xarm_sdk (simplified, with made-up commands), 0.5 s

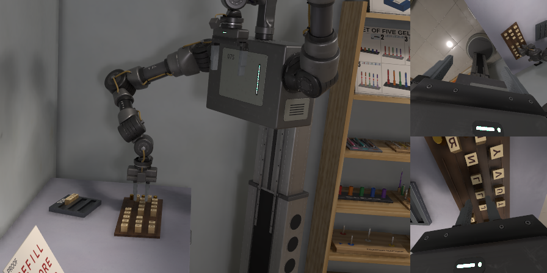R 291 -327 818, 0 0 -100, -80 60 0, 31. L 299 105 1378, 0 0 -100, 0 -100 0, 110. Camera 1383 1297 1562, -63 -74 -24, -77 63 8
right.set_servo_cartesian([291.4, -326.6, 818.0, -179.8, -0.1, -127.0])
right.set_gripper_position(238)
left.set_servo_cartesian([299.0, 105.2, 1378.1, 179.9, 0.0, 0.0])
left.set_gripper_position(850)

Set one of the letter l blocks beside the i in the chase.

right.set_servo_cartesian([288.1, -323.6, 809.5, -179.9, 0.0, -126.7])
left.set_servo_cartesian([298.9, 104.8, 1378.1, 179.9, 0.0, 0.2])
